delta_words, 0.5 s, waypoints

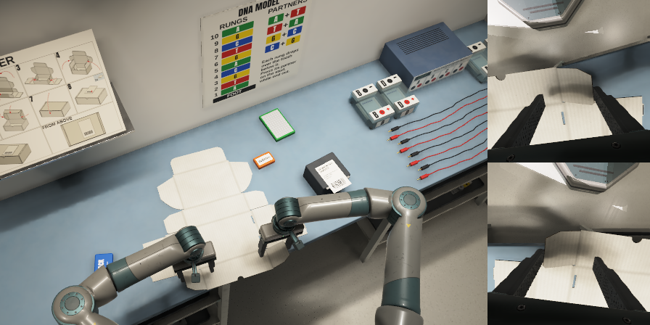R 180 1638 682, -5 100 -2, -94 -6 -33, 85. L -71 1637 595, 5 100 2, -94 5 -33, 84. Base. Camera 1685, 4 85 52, 100 -5 0

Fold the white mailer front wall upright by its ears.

R right 8 up 1 away 3 tipleft 1 close 1 L left 9 up 1 near 4 tipright 1 close 1 B500500500
